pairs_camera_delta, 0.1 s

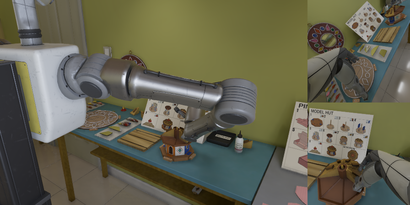R 162 164 1136, -33 73 60, 66 -27 70, 10, tips 17 32 122, 18 70 124, 7 47 77, -11 44 68. L -497 -25 1400, 3 94 33, -91 16 -39, 104, tips 9 10 133, 25 -112 135, 6 -113 135, -11 -113 131. Base. Camera 650, -3 -94 -33

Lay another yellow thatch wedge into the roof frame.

R: position x=+2 y=-3 z=-3 grip=-1 thumb thumb_x=+0 thumb_y=+0 thumb_z=+0 index index_x=+0 index_y=-1 index_z=+0 middle middle_x=+0 middle_y=+0 middle_z=+3 ring ring_x=+0 ring_y=-1 ring_z=+2 | L: position x=+0 y=+0 z=+0 rotation rx=+0.0 ry=+0.0 rz=-0.1 thumb thumb_x=+0 thumb_y=+0 thumb_z=+0 middle middle_x=+0 middle_y=+0 middle_z=+0
